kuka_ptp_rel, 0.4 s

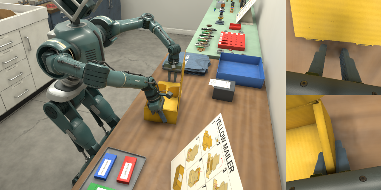R joints 100 26 -123 100 67 -53 78, 531 -102 24, 43 5 -90, 12 -99 0, 9. L joints 96 56 -116 97 90 -70 -50, 464 319 12, 0 2 -100, -100 -1 0, 26. Torso joints 318. Base. Camera 737 -984 746, -29 79 -54, 94 34 0

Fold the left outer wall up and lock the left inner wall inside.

R: PTP_REL {A1 0.11, A2 0.14, A3 -0.01, A4 0.18, A5 -0.02, A6 0.01, A7 0.03}
R: GRIP(0.3)
L: PTP_REL {A1 2.14, A2 1.61, A3 -1.88, A4 7.12, A5 -6.48, A6 3.79, A7 8.22}
